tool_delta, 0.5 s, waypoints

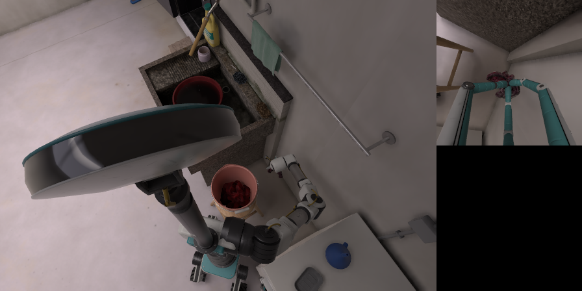R 249 1718 646, 7 93 36, 92 -19 33, 3, tips 0 -11 196, 8 2 199, -4 -1 199. Base. Camera 2230, -8 90 42, 100 9 0

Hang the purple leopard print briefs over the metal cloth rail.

R514509452500499500565t500532485i449474466m548475465 B500500500
